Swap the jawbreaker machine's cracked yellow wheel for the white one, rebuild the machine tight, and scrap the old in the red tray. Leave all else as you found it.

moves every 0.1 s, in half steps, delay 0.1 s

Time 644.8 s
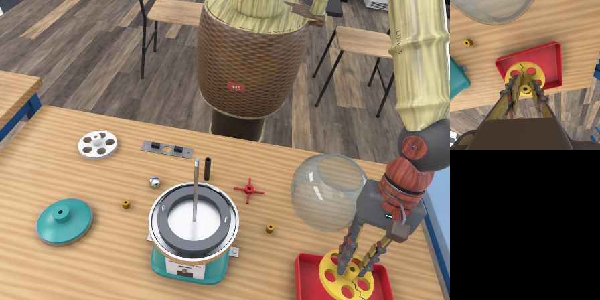C547 R579649316491597476595501467025e562516412

R499512502500498498500
R497502503
R498494500
hold
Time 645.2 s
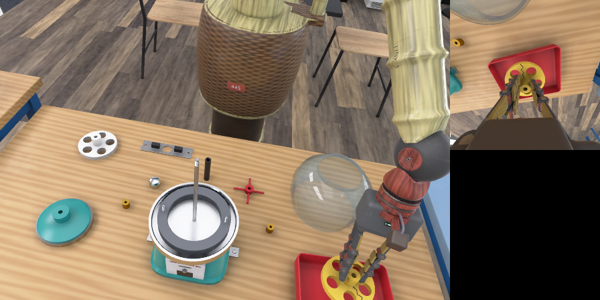C547 R579652316492597476595500469025e562517411

hold
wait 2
R496494501
hold
hold
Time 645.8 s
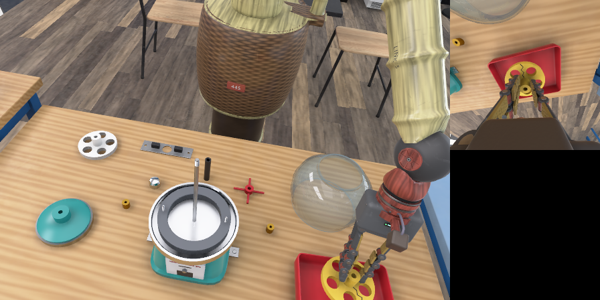C547 R579652316492597476595500469025e562517411

hold
R500504500
R499518496
R499538494
R497548497498500500500
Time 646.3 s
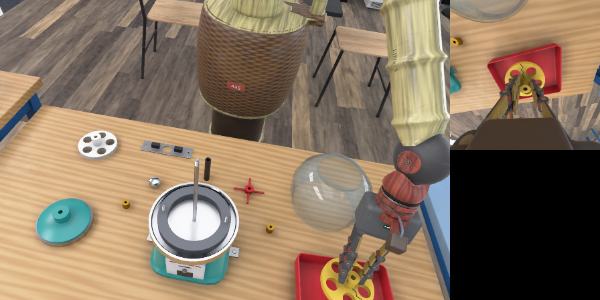C547 R579655315492597476595500469025e562522409

R498544499
R499530502
R499520504
R499512504
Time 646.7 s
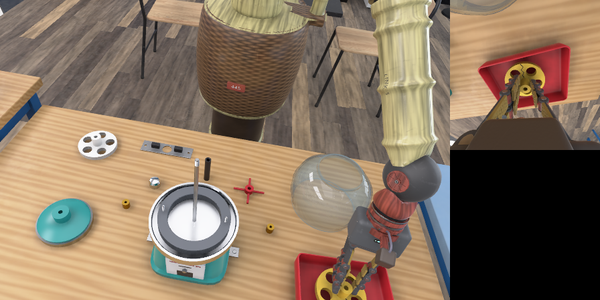C547 R579665314492597475595500469025e563527407

R499504502
R499500502
hold
hold
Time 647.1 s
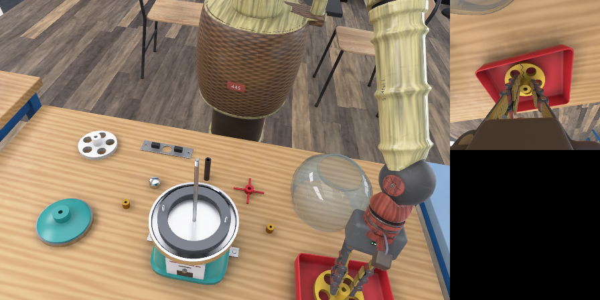C547 R579666314492597475595500469025e563528407

hold
R499498502500500500520
hold
hold
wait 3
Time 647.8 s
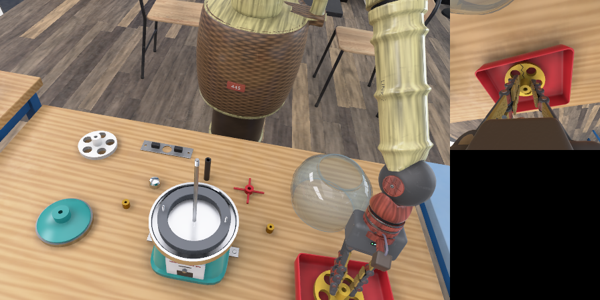C547 R579667314492597476595500469032e563529407

hold
hold
R499492502
R499482502
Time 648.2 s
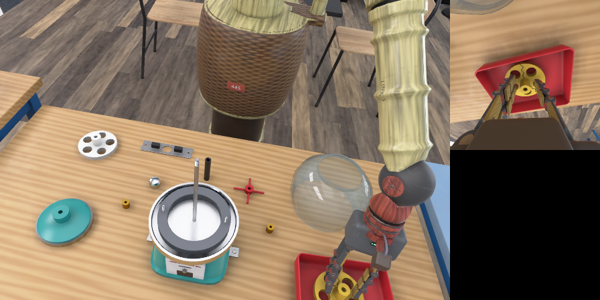C547 R579666314492597475595500469045e563529407

R499466502
R497440505
R492418508500504500500
R476412518500512500500
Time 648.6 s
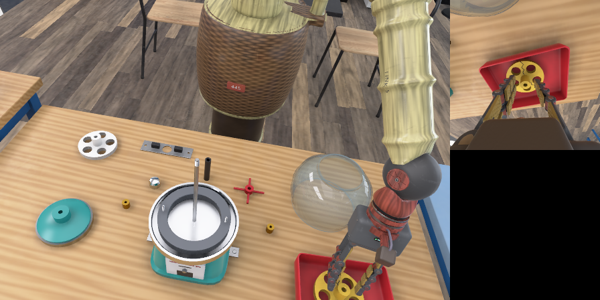C547 R579658314492597475595500469045e562520410

R458418531500520500500
R438418544500530500500
R424414553502538500500
R413418564502540500500
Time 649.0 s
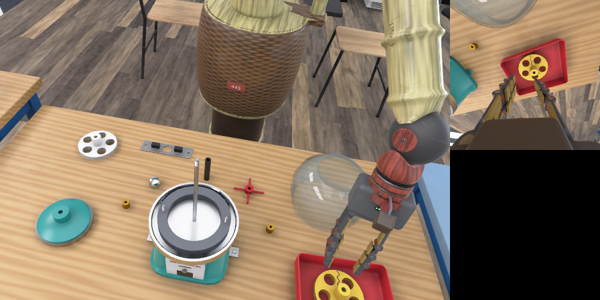C547 R569641321488596476588499453045e556504417

R405426568502542500500
R402438573502542500500
R397452574502544501500
R393464577502544501500
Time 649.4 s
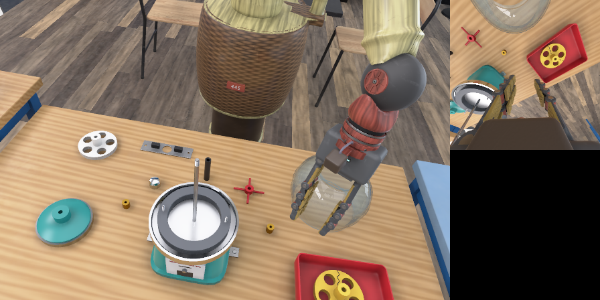C547 R549627335483597481570499429045e547489428

R391472578502542501500
R390478580500542502500
R388486581500542502500
R388492581502542501500
